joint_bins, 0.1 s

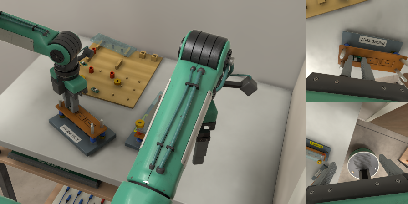R joints 49 5 -50 89 43 -115 58, 578 11 301, 0 0 -100, 0 -100 0, 110. L joints -21 45 -12 119 36 -84 65, 318 369 76, 0 -1 -100, 60 -80 0, 22. Torso joints 857. Base. Camera 384 -530 917, 14 72 -68, 99 -15 5

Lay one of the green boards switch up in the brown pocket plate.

128 128 128 128 128 128 128 255 127 130 133 133 132 123 132 50 128 128 128 128
